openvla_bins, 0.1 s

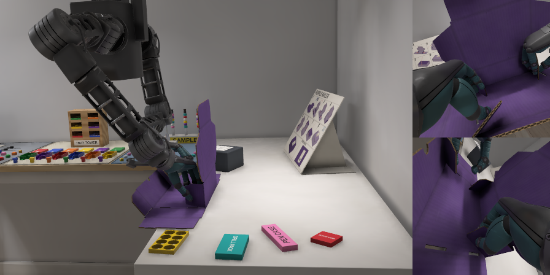R -43 167 1348, 38 91 15, 48 -33 81, 0, tips 12 34 122, 21 47 124, 5 46 123, -12 45 120. L -89 114 1523, 35 91 -23, -91 39 15, 41, tips 15 -20 124, 21 -76 125, 4 -76 125, -13 -77 122. Base. Camera 422, -5 -98 -17

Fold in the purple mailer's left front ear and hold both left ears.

128 128 128 128 128 128 0 128 128 128 128 128 128 128 128 128 128 128 128 126 129 127 126 128 129 111 129 128 129 128 128 128 128 128 128 128 128 128 128 128 128
